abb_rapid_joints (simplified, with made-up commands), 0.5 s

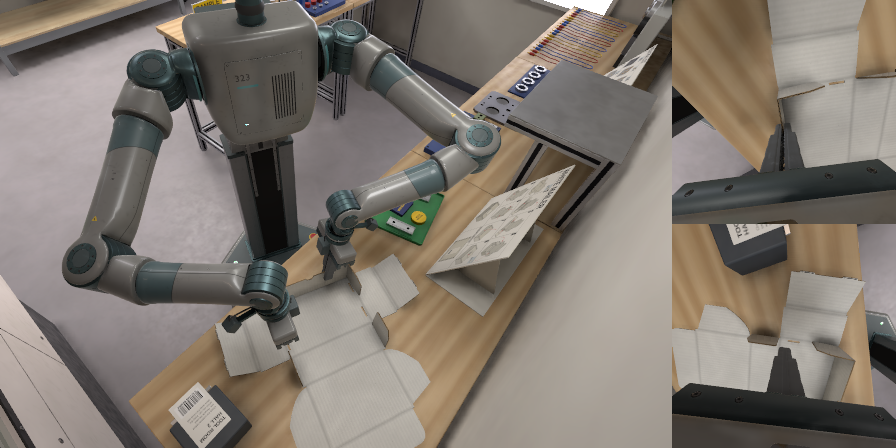R joints 66 32 -69 98 -109 95 -30, 624 -146 106, 4 7 -100, -100 -1 -4, 0. L joints 81 24 -103 117 -107 70 6, 480 21 62, 2 -14 -99, 100 2 2, 3. Torso joints 797. Base. Camera 943 -200 954, -54 28 -79, 41 91 4
T_ROB_R: MoveAbsJ [66.1,31.9,-69.4,98.0,-109.1,95.2,-29.9], v10, fine, tool0;
T_ROB_R: g_MoveTo 0.0;
T_ROB_L: MoveAbsJ [81.3,24.4,-103.5,116.6,-106.9,70.5,6.2], v10, fine, tool0;
T_ROB_L: g_MoveTo 3.0;
Set_torso [796.9];
Set_base [0.0,0.0,0.0];

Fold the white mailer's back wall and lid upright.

T_ROB_R: MoveAbsJ [67.6,22.1,-71.2,69.0,-111.2,87.0,-47.6], v300, fine, tool0;
T_ROB_R: g_MoveTo 1.3;
T_ROB_L: MoveAbsJ [80.5,24.2,-104.0,115.6,-106.8,70.0,5.1], v20, fine, tool0;
T_ROB_L: g_MoveTo 0.0;
Set_torso [795.8];
Set_base [0.1,-0.1,0.0];
